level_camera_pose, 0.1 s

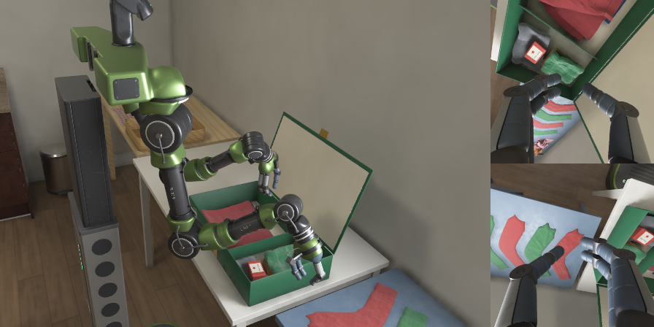R 229 907 985, 9 99 4, -73 4 69, 24, tips 0 -21 146, 12 20 147, -12 20 147. L 138 846 1392, 17 98 4, 57 -13 81, 31, tips 0 23 144, 12 -25 146, -12 -25 146. Base. Camera 1185, 2 47 88, 100 -5 0
R557727496509599504427504569024t500500500i500500500m500500500 L535711598517598504557487581031t500500500i500500500m500500500 B500500500

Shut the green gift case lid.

L539701605520598506567482572035t500504501i500498501m500499501
